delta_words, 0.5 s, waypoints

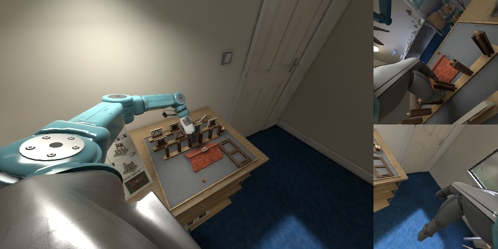R 407 309 59, 0 100 0, 68 0 73, 96, tips 15 -12 123, 21 106 124, 4 106 125. L 21 527 481, 18 98 10, -47 0 89, 17, tips 15 -24 124, 15 -69 125, 6 -44 74. Base. Head 43 41. Camera 617, 0 66 75, 100 0 0

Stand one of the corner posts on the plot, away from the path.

L right 0 close 12t500491500i500507500m500500500 E499500
